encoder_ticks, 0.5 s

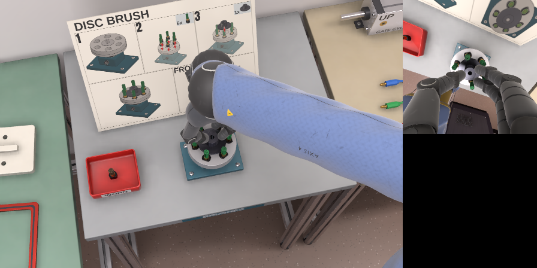R joints 162 20 -146 117 -45 50 -116, 624 -160 1027, -1 -1 -100, 33 -94 0, 17, tips 0 -21 176, 15 20 178, -15 19 178. Torso joints 418. Base. Camera 161 -58 2098, 40 -7 -92, -18 -98 -1
3895,2281,390,3382,1540,2617,725,17,0,-21,176,15,20,178,-15,19,178,418,0,0,2048

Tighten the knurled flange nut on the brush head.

3864,2316,442,3384,1473,2598,341,18,0,-21,177,15,19,178,-15,19,178,418,0,0,2048
